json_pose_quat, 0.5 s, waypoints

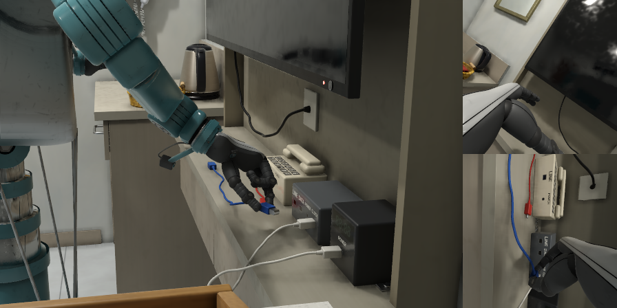R 328 -510 56, 2 -71 -71, 100 4 -1, 4, tips 15 32 124, 16 58 125, 7 44 66. L 379 137 227, 47 -86 -18, -88 -45 -11, 96, tips 15 12 123, 21 -106 124, 4 -106 125. Base. Camera -257 -1345 405, 51 82 -25, 85 -53 0
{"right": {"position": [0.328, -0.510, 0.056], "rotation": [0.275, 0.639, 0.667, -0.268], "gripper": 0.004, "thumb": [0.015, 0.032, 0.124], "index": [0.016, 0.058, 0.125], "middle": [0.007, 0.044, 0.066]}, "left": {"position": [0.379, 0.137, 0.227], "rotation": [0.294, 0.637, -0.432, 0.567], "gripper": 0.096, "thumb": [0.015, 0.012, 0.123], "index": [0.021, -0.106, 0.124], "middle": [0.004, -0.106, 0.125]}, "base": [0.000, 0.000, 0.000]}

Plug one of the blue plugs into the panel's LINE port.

{"right": {"position": [0.339, -0.499, 0.059], "rotation": [0.320, 0.504, 0.774, -0.212], "gripper": 0.000, "thumb": [0.017, 0.049, 0.118], "index": [0.019, 0.041, 0.119], "middle": [0.007, 0.045, 0.063]}, "left": {"position": [0.380, 0.137, 0.227]}}
